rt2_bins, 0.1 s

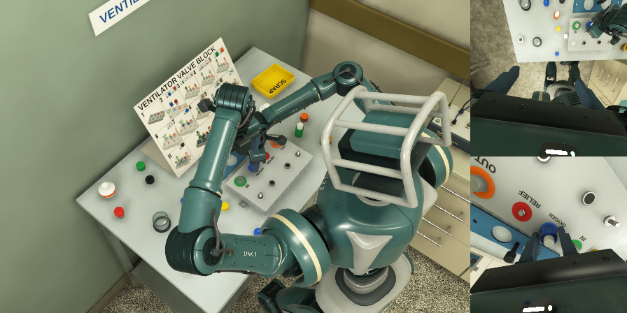R 438 23 59, 1 1 -100, -91 41 0, 38. L 278 216 432, 0 0 -100, 0 -100 0, 110. Base. Camera -213 564 1299, 47 -33 -82, -59 -81 -1

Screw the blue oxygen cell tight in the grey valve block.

0 128 128 128 128 128 129 205 128 128 128 128 128 128 0 128 128 128
